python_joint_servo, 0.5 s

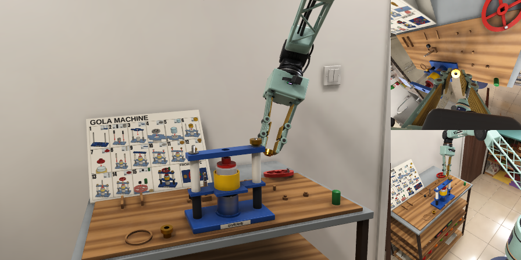R joints 28 62 59 20 88 -9, 854 -309 1050, -23 50 -83, -47 -81 -36, 30. Torso joints 234. Base. Camera 144 268 1270, 90 -41 -18, -42 -90 -6
arm.servo_j([0.489, 1.075, 1.027, 0.343, 1.528, -0.152])
arm.gripper.move(0.030)
torso.move(0.234)
base.move(0.000, 0.000, 0.000)

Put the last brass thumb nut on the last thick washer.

arm.servo_j([0.317, 0.892, 1.253, 0.176, 1.348, -0.634])
arm.gripper.move(0.022)
